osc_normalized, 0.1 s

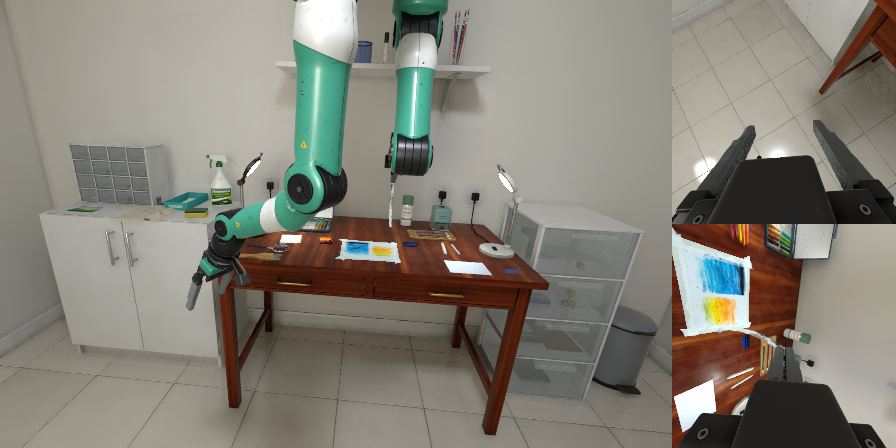R 128 -457 317, 36 -71 -61, 28 -54 79, 1. L 330 200 83, 48 0 -88, 0 -100 0, 80. Base. Camera -306 638 517, 50 -81 -31, -85 -53 4

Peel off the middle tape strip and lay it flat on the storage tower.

[-0.018, -0.027, 0.030, -0.032, -0.019, 0.000, 1.00, 0.000, 0.000, 0.000, 0.000, 0.000, 0.000, -1.00, 0.000, 0.000, 0.000]
